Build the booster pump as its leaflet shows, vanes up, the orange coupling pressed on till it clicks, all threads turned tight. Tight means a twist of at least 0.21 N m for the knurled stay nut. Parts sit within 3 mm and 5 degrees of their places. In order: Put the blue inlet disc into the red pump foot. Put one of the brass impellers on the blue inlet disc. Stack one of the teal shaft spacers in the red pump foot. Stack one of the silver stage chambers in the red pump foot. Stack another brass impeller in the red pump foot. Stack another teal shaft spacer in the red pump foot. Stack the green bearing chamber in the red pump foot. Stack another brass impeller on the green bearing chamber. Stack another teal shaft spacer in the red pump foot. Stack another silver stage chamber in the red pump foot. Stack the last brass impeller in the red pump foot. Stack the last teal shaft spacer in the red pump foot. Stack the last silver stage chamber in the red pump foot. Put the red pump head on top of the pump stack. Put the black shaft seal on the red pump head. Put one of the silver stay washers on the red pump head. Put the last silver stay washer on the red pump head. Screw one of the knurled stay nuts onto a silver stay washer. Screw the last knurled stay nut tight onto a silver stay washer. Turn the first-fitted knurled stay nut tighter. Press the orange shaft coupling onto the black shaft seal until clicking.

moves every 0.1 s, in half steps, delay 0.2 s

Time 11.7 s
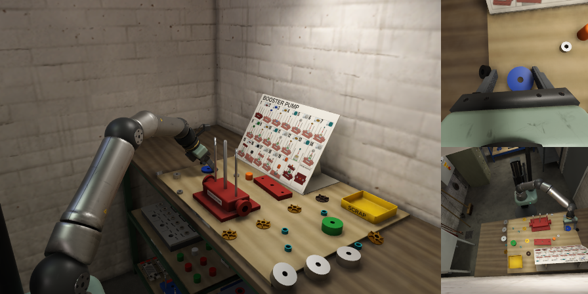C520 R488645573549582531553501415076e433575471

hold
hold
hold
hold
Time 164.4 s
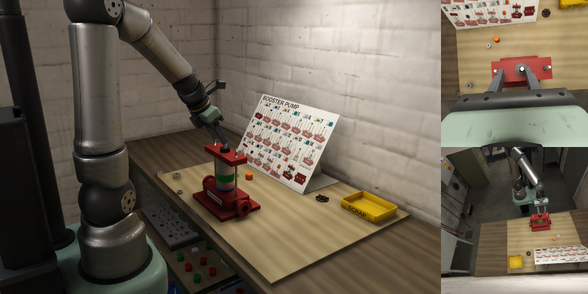C520 R496590507542587526553500415040e441495419

R431568532488500521500
R440584526484500523500
R447590520485500525500
R452592517485500525500
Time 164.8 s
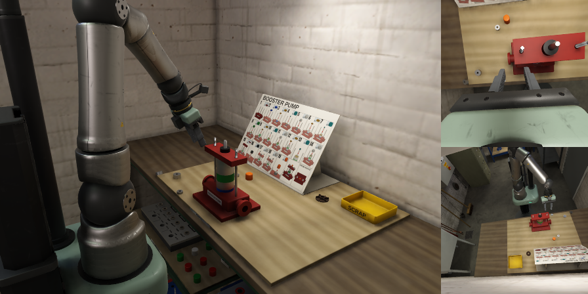C520 R478601515530594518553500415040e444497433

R456592515485500525500
R458588514487500525500
R462580513488500523500
R471558510491500516500
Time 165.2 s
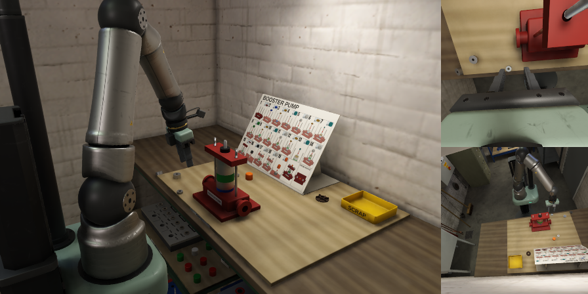C520 R468622519511599506552499415040e450504451

R485536505494500511500
R492516502
hold
hold
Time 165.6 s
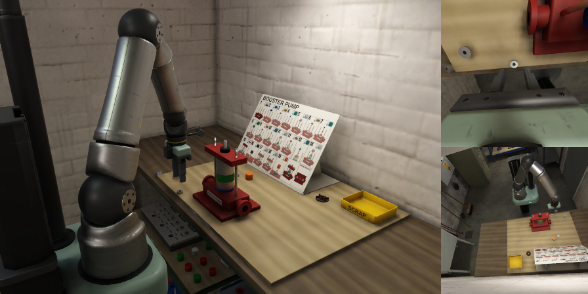C520 R463633521500600500553500415040e454509459

hold
hold
R500514500
R502528500
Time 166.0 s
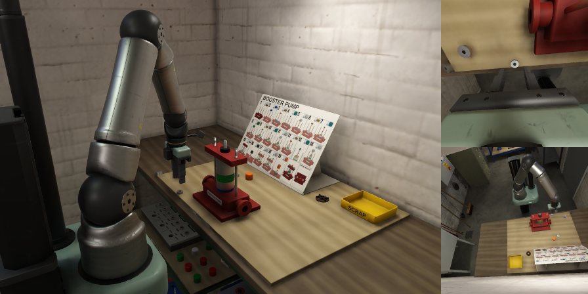C520 R462634521500600500553500415040e454509459

R502542500
R500550500
R498542500
R500526500
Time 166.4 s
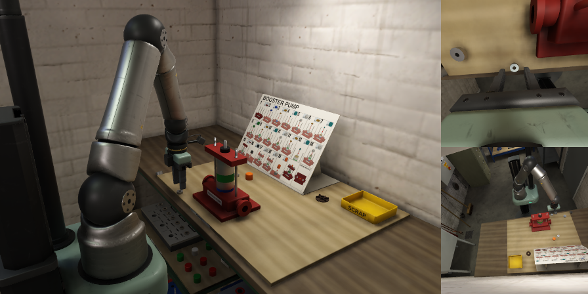C520 R462642521500600500553500415040e456513465

R500512500
hold
R500500500
R500500500500500500477
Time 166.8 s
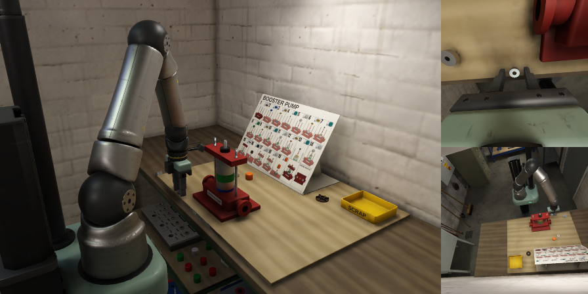C520 R462646521500600500553500415040e456514467

hold
hold
hold
hold
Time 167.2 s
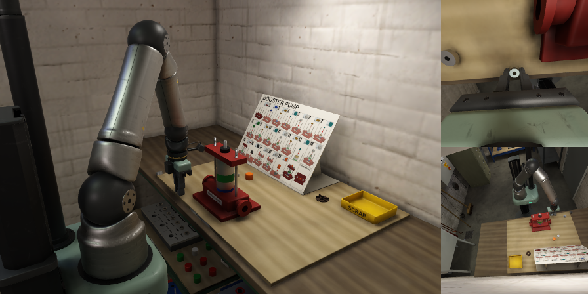C520 R462646521500600500553500415021e456514467

hold
R500486500
R502468500
R506444499
R510424498
R518410497
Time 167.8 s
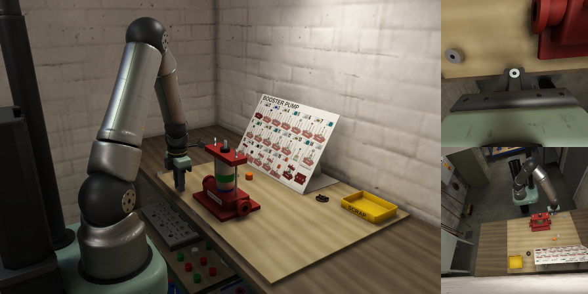C520 R463639521500600500553500415021e455511462

R526404495
R530404496
R532404496
R536406495
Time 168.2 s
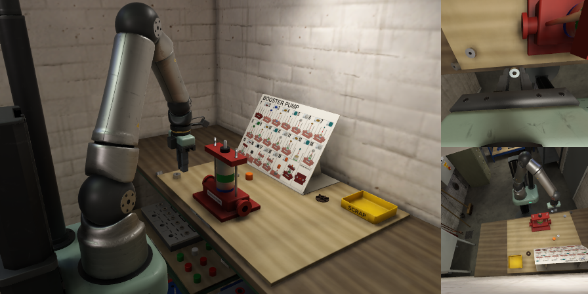C520 R468618520500600501553500415021e453504450

R539408492
R546412493
R553418492
R565432489
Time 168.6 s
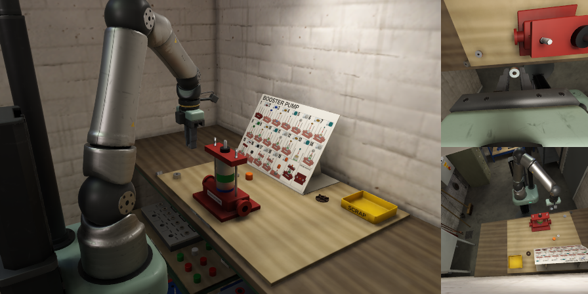C520 R477597518500600500553500415021e452500440

R571450488
R559478491
R542504494
R524520497
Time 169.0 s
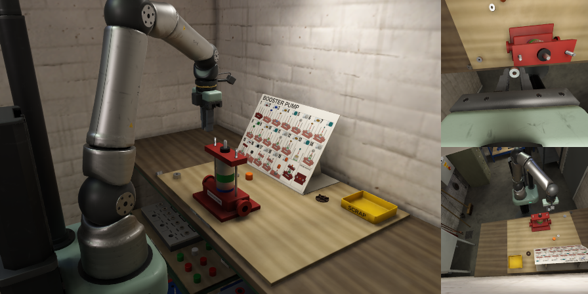C520 R491586516500600500553501415021e454500438

R510526498
R502520500
R500508500
hold
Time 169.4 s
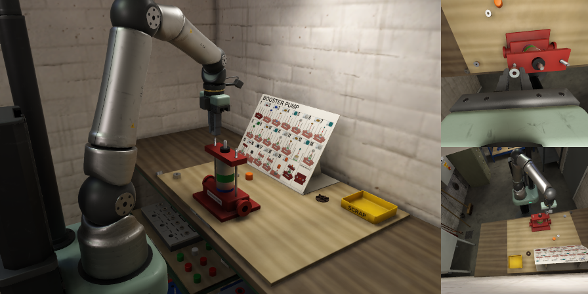C520 R494590515500600500553500415021e456500439

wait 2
R500502500
hold
R500500500
hold
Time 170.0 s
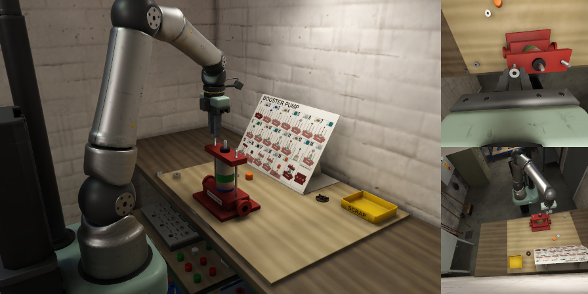C520 R494591515500600500553500415021e456500440

hold
R500506500
R498514500
R498520500
R500522500
R500522500
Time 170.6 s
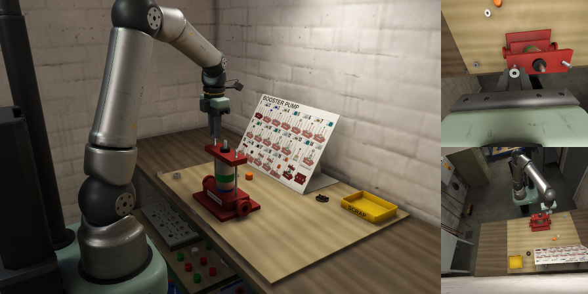C520 R494593515500600500553500415021e456501440

R500522500
R500520500
R500516500
R500508498
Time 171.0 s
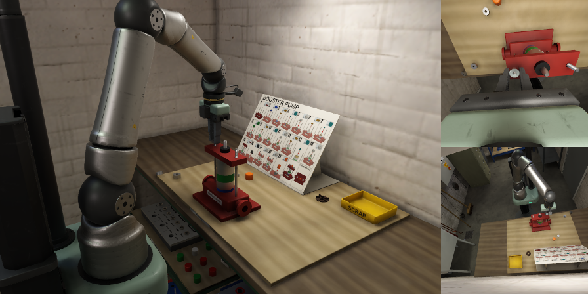C520 R494598515500600500553500415021e457501442

R500502500
hold
hold
R500500500500500500513
hold
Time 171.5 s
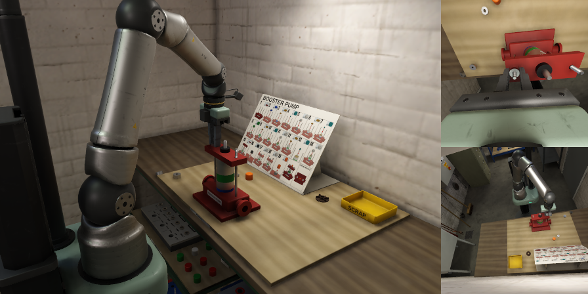C520 R494599515500600500553500415021e457502442

hold
hold
R500498500
R500488500
R500474500
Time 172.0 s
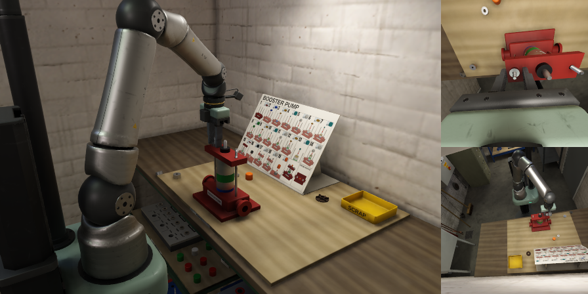C520 R494599515500600500553500415034e457502442

R503458506500502500500
R507450515500504500500
R517468533500508500500
R527496554500512500506
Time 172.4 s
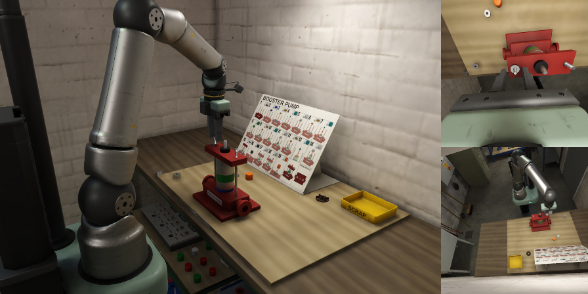C520 R495591517500600500551500414034e456501441

R536522568498514500500
R538540572500514500500
R536558570500512500500
R531568563500510500500
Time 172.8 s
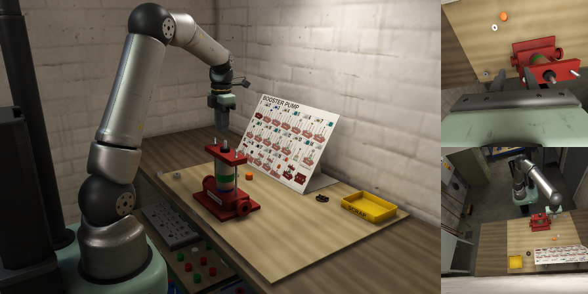C520 R502594531500600500542500409040e464508454

R527576556
R526580550502504498500
R525586546
R520586541
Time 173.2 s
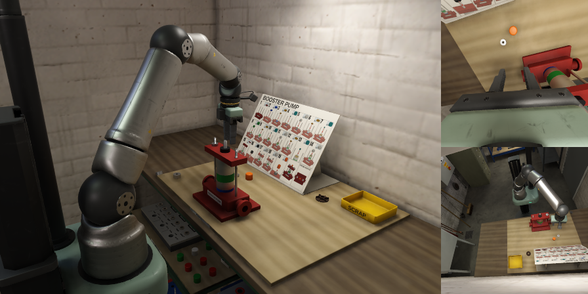C520 R509611544500600499537499407040e471520468

R517582537
R517576533
R513556524
R507532515
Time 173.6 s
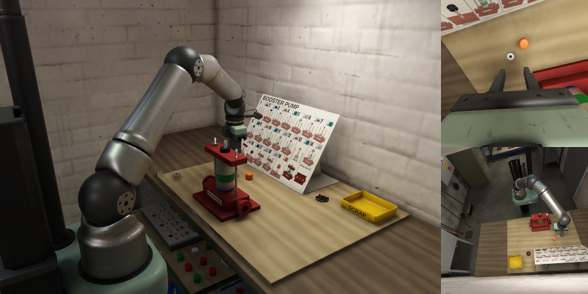C520 R513629552500600499537499407040e476533478

R502512508
R500504502
hold
hold
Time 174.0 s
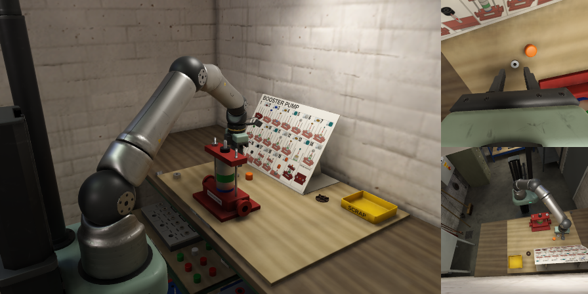C520 R514634554500600500537500407040e477537481

hold
R500512498
R500528498
R502544500
R500552500
R500542500
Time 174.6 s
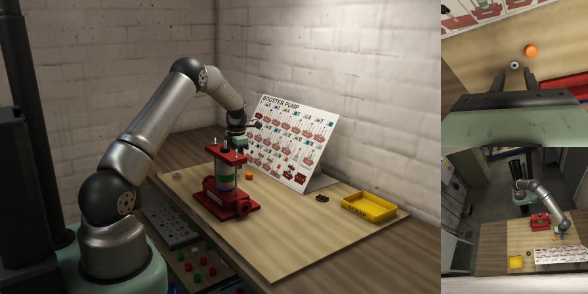C520 R514638554500600500537500407040e478539482

R500526500
R500514500
hold
hold
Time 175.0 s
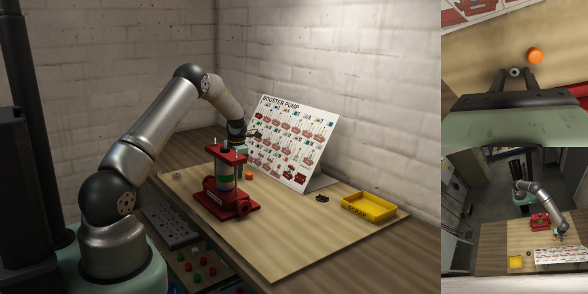C520 R514646554500600500537500407040e479542484

R500498500500500502477
hold
R502500500500500500500
hold
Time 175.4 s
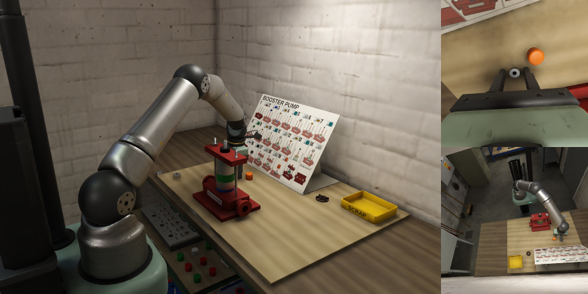C520 R514646554500600500537500407022e479542483

hold
hold
R500486500
R499466496
R499438484
